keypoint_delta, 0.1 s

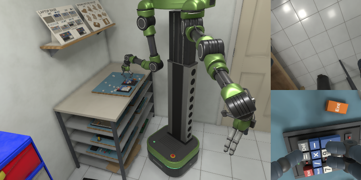R -160 840 1758, 12 99 -5, 92 -13 -38, 31, tips 0 -26 133, 12 21 131, -12 21 131. L 381 610 560, 0 100 1, 78 0 63, 126, tips 0 75 145, 12 -74 147, -12 -74 147. Base. Camera 906, -5 49 87, 100 10 0

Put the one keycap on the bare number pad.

R500494500505499497497500501t500504496i500500500m500500500 L501501500 B500500500
